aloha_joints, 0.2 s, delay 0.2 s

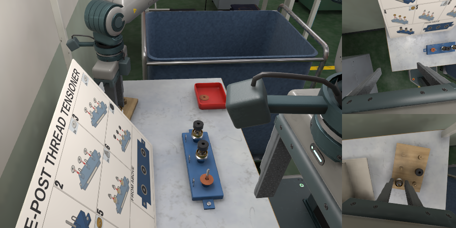R joints 92 17 -100 68 -84 82 -114, 729 -90 41, 0 0 -100, -26 -97 0, 40. L joints -26 127 30 111 120 -77 36, 505 404 245, 0 0 -100, 0 -100 0, 128. Torso joints 669. Base. Camera 656 531 555, -9 -75 -66, -99 10 2
[-0.455, 2.210, 0.522, 1.945, 2.097, -1.351, 0.625, 1.00, 1.612, 0.291, -1.749, 1.193, -1.473, 1.424, -1.992, 0.31, 0.669, 0.000, 0.000, 0.000]

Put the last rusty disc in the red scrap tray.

[-0.455, 2.210, 0.522, 1.945, 2.096, -1.350, 0.625, 1.00, 1.635, 0.293, -1.739, 1.194, -1.458, 1.448, -1.993, 0.31, 0.669, 0.000, 0.000, 0.000]
